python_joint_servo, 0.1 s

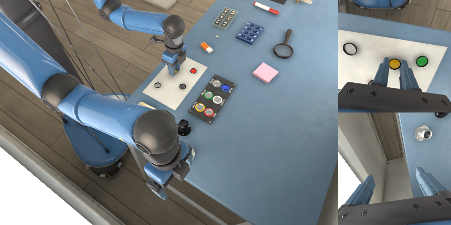R joints 8 43 75 0 -109 4, 685 -298 197, 16 -2 -99, 21 98 1, 94. L joints -10 8 100 0 -108 1, 473 146 20, 0 0 -100, 17 99 0, 26. Torso joints 734. Camera 749 -426 767, -24 44 -87, 90 44 -3
right.servo_j([0.135, 0.759, 1.304, -0.001, -1.900, 0.075])
right.gripper.move(0.094)
left.servo_j([-0.178, 0.135, 1.739, -0.002, -1.879, 0.011])
left.gripper.move(0.026)
torso.move(0.734)

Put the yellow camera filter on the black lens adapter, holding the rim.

right.servo_j([0.135, 0.759, 1.303, -0.001, -1.899, 0.074])
left.servo_j([-0.187, 0.155, 1.776, -0.001, -1.932, 0.161])
left.gripper.move(0.024)
